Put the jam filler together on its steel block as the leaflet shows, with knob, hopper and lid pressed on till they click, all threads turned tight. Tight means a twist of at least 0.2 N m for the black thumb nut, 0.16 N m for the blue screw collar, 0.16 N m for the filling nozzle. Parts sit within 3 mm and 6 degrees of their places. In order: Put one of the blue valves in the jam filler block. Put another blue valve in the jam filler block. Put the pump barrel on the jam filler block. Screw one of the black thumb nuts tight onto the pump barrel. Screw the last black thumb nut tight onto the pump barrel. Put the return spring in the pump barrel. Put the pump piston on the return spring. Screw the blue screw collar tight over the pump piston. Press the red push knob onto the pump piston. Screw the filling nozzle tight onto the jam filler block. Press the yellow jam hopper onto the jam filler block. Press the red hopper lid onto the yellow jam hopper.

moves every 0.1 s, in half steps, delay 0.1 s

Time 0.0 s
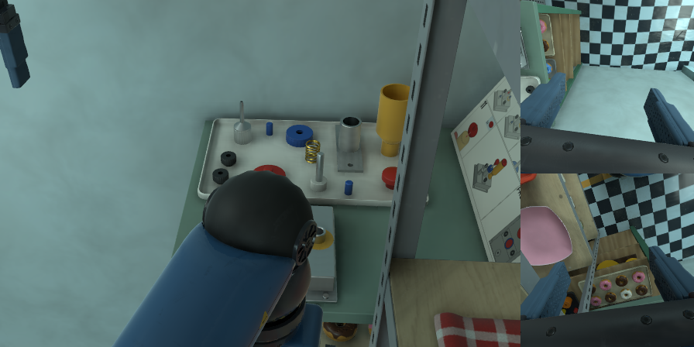C538 R499632330500600500401500517094e460588262 L412596420500600500402500517094e383561349

hold
L490502498
L474508496
L450516495
L424522495
L404528493
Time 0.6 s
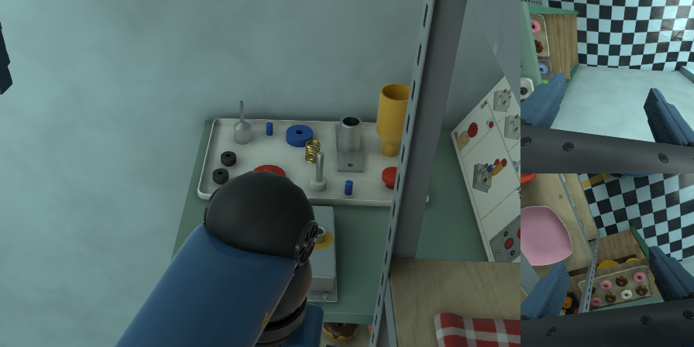C538 R499632330500600500401500517094e460588262 L402599419500600500402500517094e378565347

L392534491
L386536489
L386534489
L394532491
L406530491
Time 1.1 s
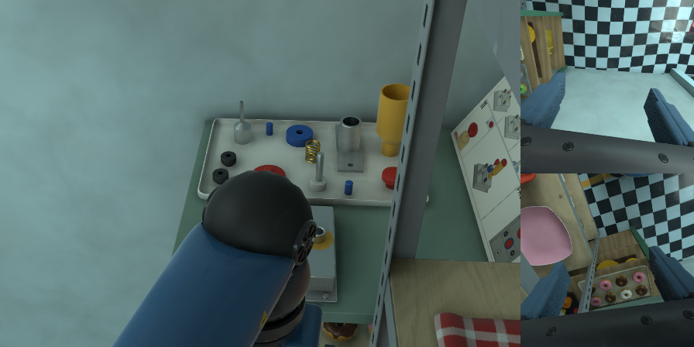C538 R499632330500600500401500517094e460588262 L371609416500600500402500517094e364572340

L428522493
L450514495
L472508498
hold
hold
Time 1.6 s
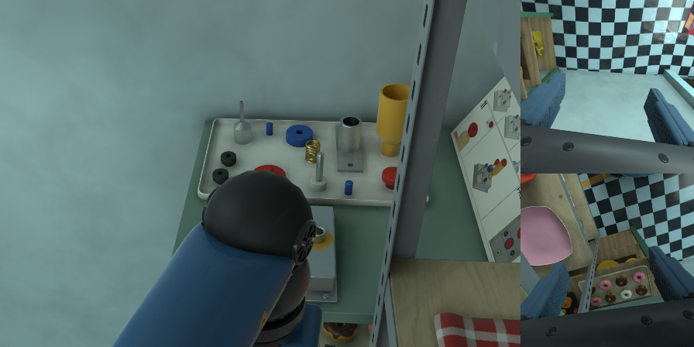C538 R499632330500600500401500517094e460588262 L359613415500600500402500517094e359574338

hold
hold
hold
B501503496
B503507489
L498500500 B506511482
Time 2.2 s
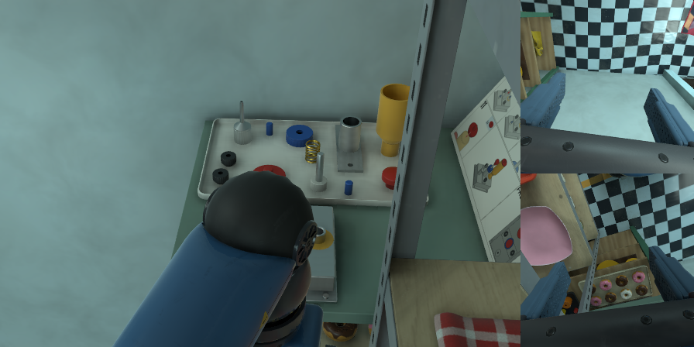C538 R499632329500600500402500518094e459588262 L360612416500600500402500518094e359574340

B508514475
B510519468
B512523462
B514527456
B516530449
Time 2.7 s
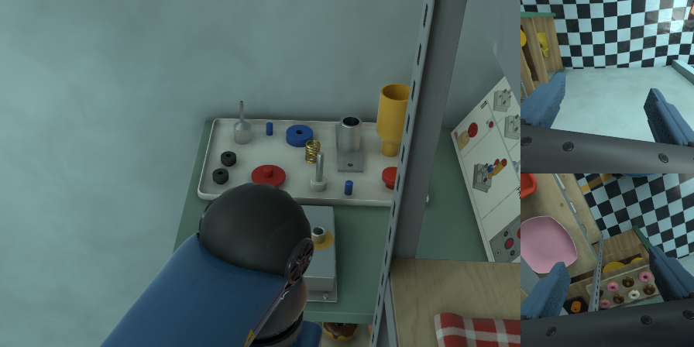C538 R498632326500600500404500529094e449588263 L370612428500600500405500530094e360574353

B518533444
B520535439
B522538434
B523541430
B525543426
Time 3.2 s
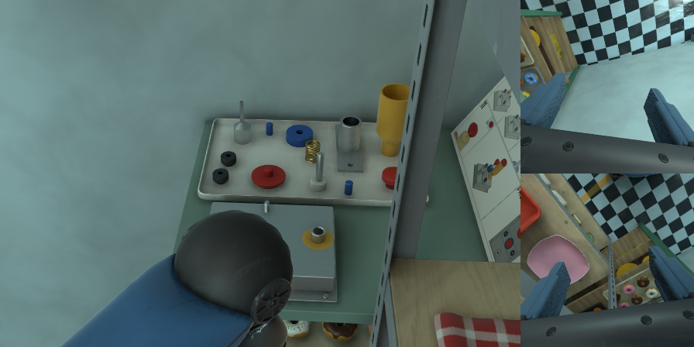C538 R495632319500600500412500548094e436588267 L390612445500600500413500548094e365574372

B526544423
B527546421
B527547419
B528548417
B528548417
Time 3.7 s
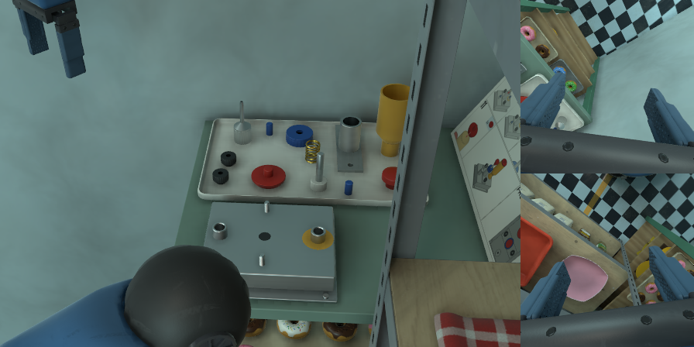C538 R487632310500600500433500574094e413588282 L429613463500600500433500574094e384574405

B528548416
B528547417
B527547419
B526546422
B526544423
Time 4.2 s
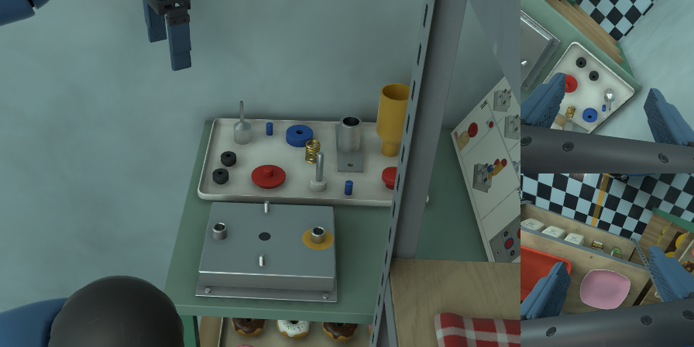C538 R478632304500600500459500591094e398588301 L470613468500600500459500591094e409574427

B525543426
B523541430
B521538434
B520535438
B518533444
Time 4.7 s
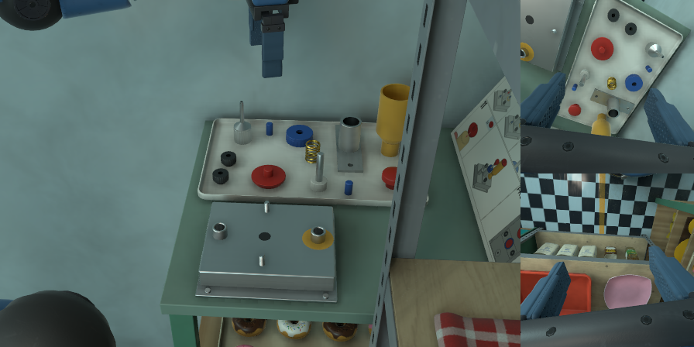C538 R468632302500600500485500599094e391588319 L505613462500600500486500599094e434574438

B516530450
B514526455
B512522462
B510519468
B508515475
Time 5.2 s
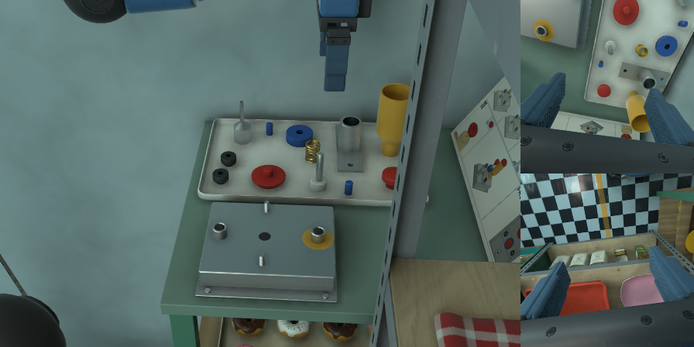C538 R462632302500600500503500600094e389588331 L526613452500600500503500600094e451574442

B505511482
B503506489
hold
hold
hold
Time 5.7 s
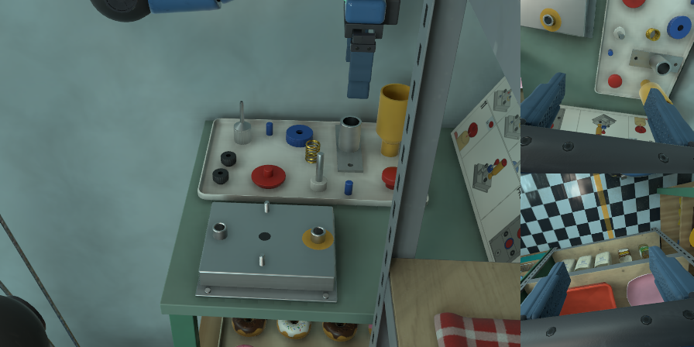C538 R461632302500600500507500600094e389588334 L532613449500600500508500600094e455574442

hold
hold
L500502502500498500460
L500514500500486498460
L502528500500470496460
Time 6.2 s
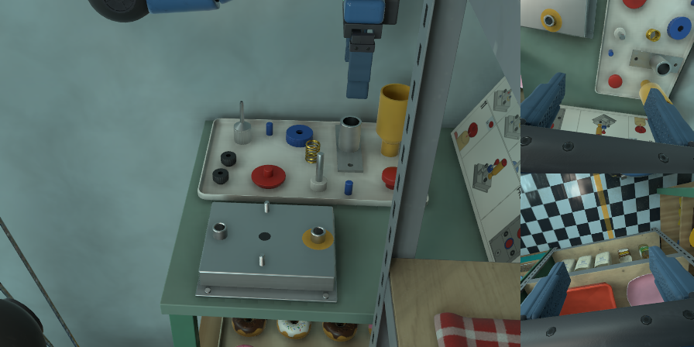C538 R461632302500600500507500600094e389588334 L532613449500600500506500600094e454574442

L502550500500448496500
L504568500502428494500
L504582500504414492460
L504588502504408490464
L504592502506404490500
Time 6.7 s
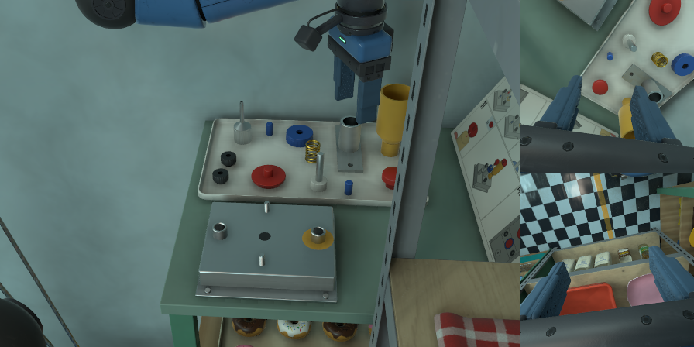C538 R460632301500600500507500600094e389588334 L533631449504600504446499584054e450577441

L502590504508406492500
L502584504508412494500
L502576502508424496500
L502560502506450498500
L500542504502476498500
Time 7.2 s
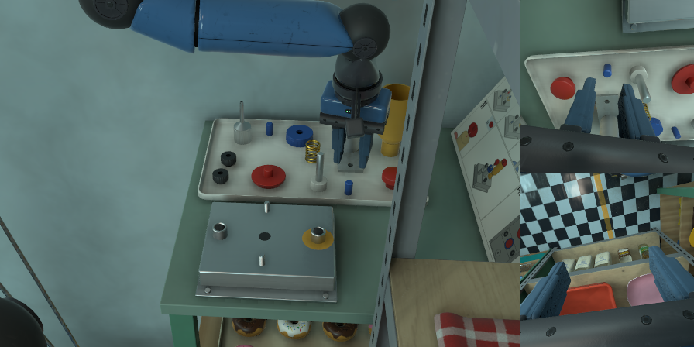C538 R460632301500600500507500600094e389588334 L533654450502599514402499520029e456573439

L500522504500492498500
hold
hold
hold
L500512502
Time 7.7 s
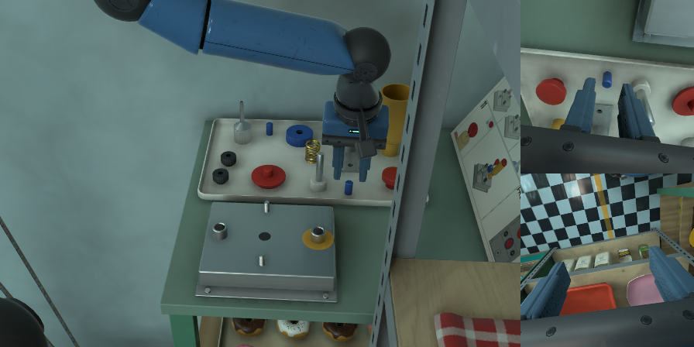C538 R460632302500600500507500600094e389588334 L533658450502599514401500514029e457573439

L502526504
L502530504
L502526504
L500516504
L500504502
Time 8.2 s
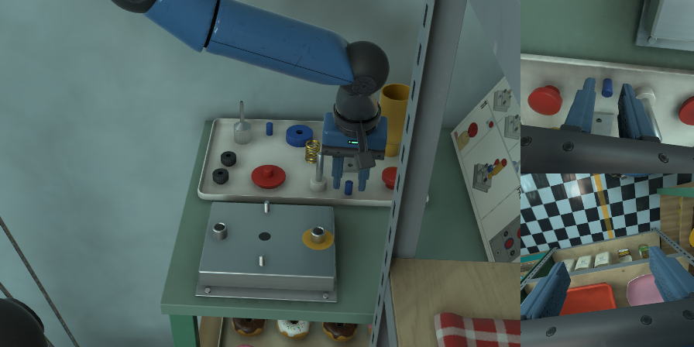C538 R461632301500600500507500600094e389588334 L534665451502599514401500514029e462569440

hold
L498500500500500500479
hold
hold
hold
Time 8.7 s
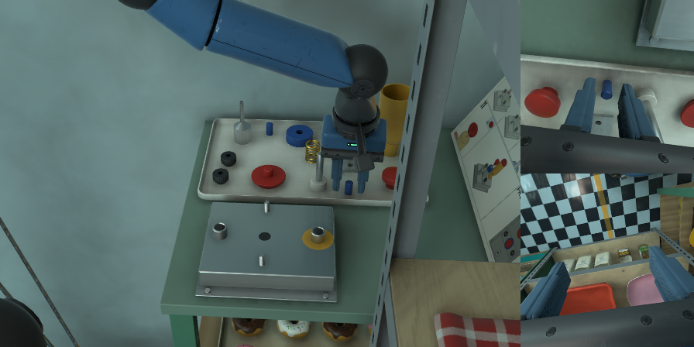C538 R460632301500600500507500600094e389588334 L534665451502599515401500514029e462569440

hold
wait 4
L500498500500500500490
hold
hold
hold
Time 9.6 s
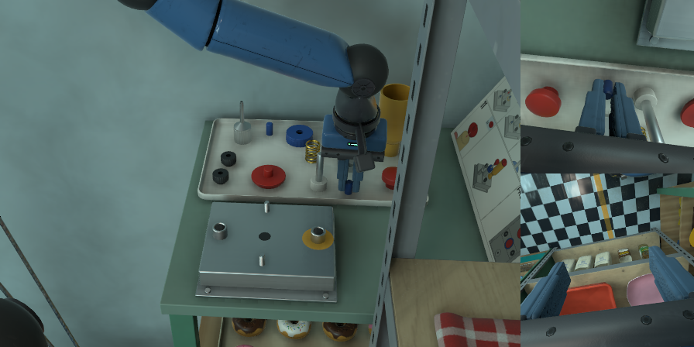C538 R461632301500600500507500600094e389588334 L534665451502599514401500514012e462569440

hold
hold
L500500500
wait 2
L500482500
L500464496
L494448484500504500500
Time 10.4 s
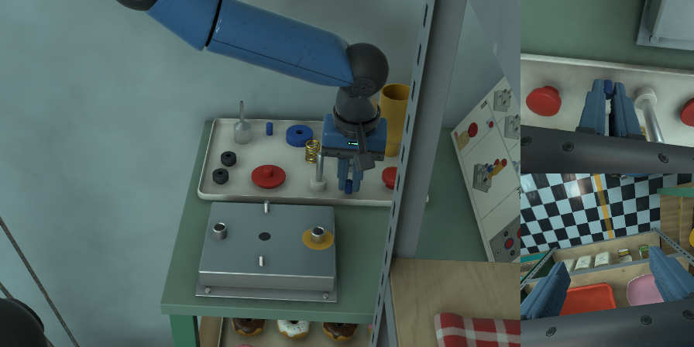C538 R461632301500600500507500600094e389588334 L534662451502599514401500514011e459571440

L484442468500508500500
L471454440502514500500
L461472412502520500500
L457480398500524502500
L455482396500526502500
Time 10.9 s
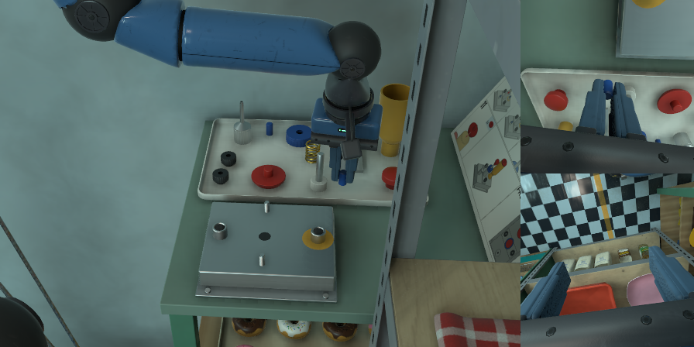C538 R460632302500600500507500600094e389588334 L527651436505599515404500526011e445580433

L461488408500524500500
L469496428498518500500
L482508454498512502500
L490518478
L496516492500502500500
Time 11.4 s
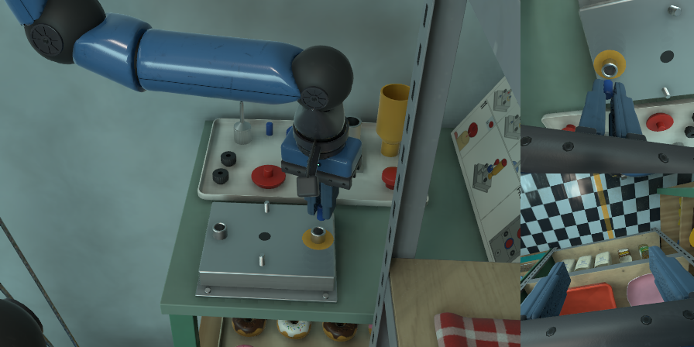C538 R460632301500600500507500600094e389588334 L519650417506599514409500542011e439582429

hold
hold
hold
hold
hold
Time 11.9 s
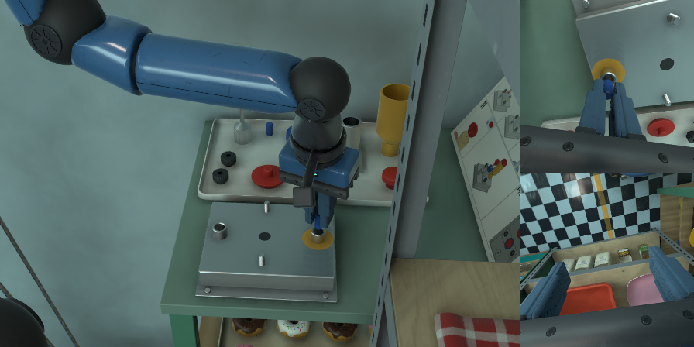C538 R460632301500600500507500600094e389588334 L519651416506599514410500543011e438582429

L500504500
L500508500
L500510500
L500512500
L498512500
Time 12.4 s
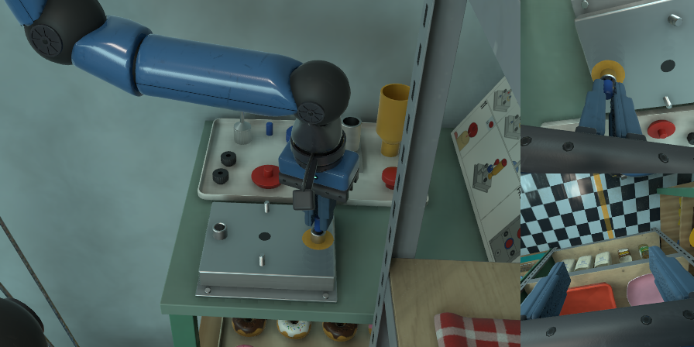C538 R461632301500600500507500600094e389588334 L519653416506599514410500543011e439582429

L498510500
L500510500
L500510500498500500500
hold
hold
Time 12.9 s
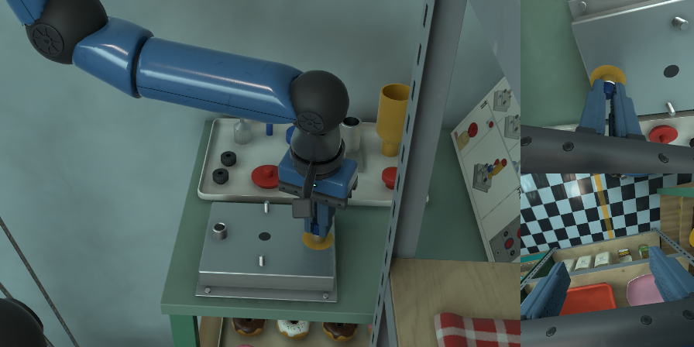C538 R460632301500600500507500600094e389588334 L519656416506599513410500543011e439582429

hold
L500498500500500500514
hold
L500500500
hold
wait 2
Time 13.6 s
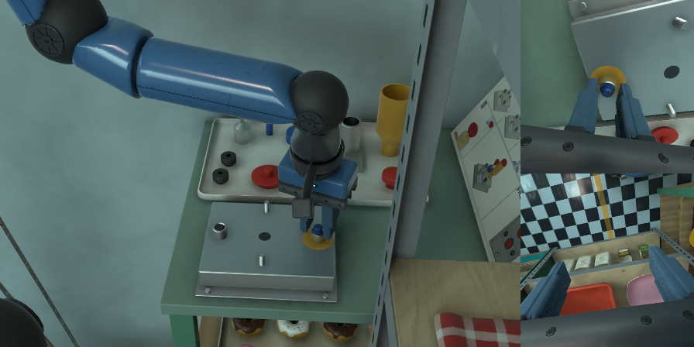C538 R461632301500600500507500600094e389588334 L519656416506599513410500543025e439582429

L500494500
L498476498
L494466504
L490476526
L487490556502500500497
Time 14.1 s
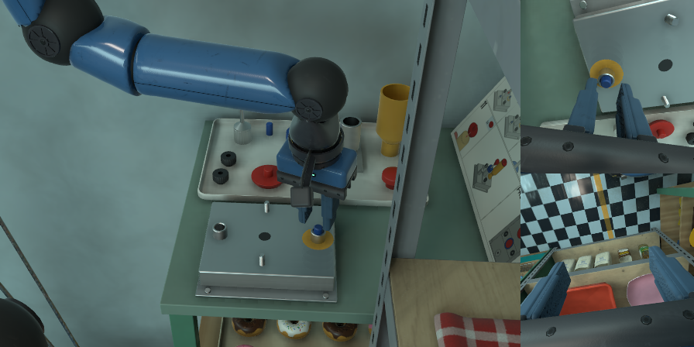C538 R461632301500600500507500600094e389588334 L517651419506599513410500543025e437583430

L479498590
L475504616500500500500
L471508628
L469508632
L469506632
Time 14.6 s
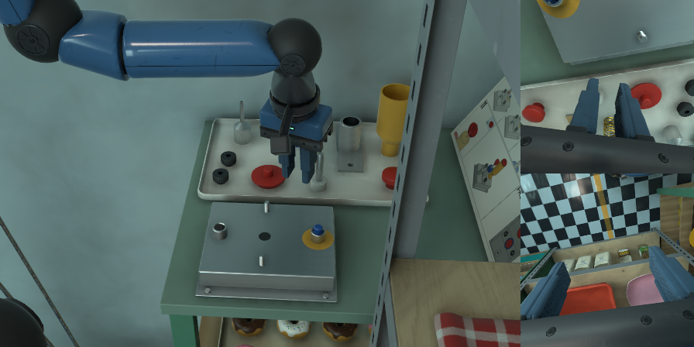C538 R460632302500600500507500600094e389588334 L510652449506599513410500543022e427586438

L469506634
L469506634
L471506630
L475506618
L479510598
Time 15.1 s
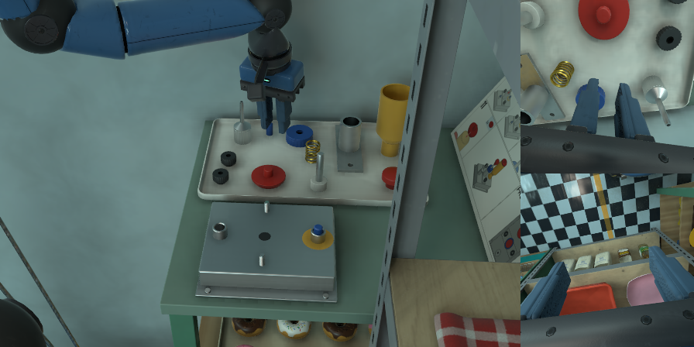C538 R460632301500600500507500600094e389588334 L502654485507599513410500543022e425586446

L487520562
L496522532
L500514510
hold
hold
